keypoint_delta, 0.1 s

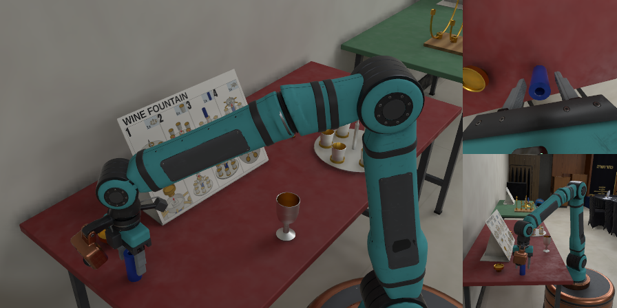R -232 848 822, 0 100 0, 70 0 -72, 58. Camera 899, 0 56 83, 100 1 0

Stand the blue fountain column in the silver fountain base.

R500500501527501472474501526
